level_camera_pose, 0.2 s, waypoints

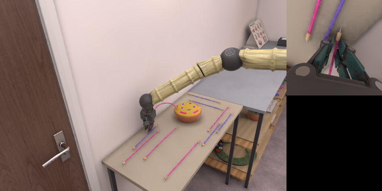R -26 819 1110, 0 95 32, -90 -14 41, 15. Base. Camera 847, -4 48 88, 100 8 0
R494705528500595532410486541015 B500500500

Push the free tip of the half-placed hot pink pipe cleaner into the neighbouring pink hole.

R493705527500595532410486541000
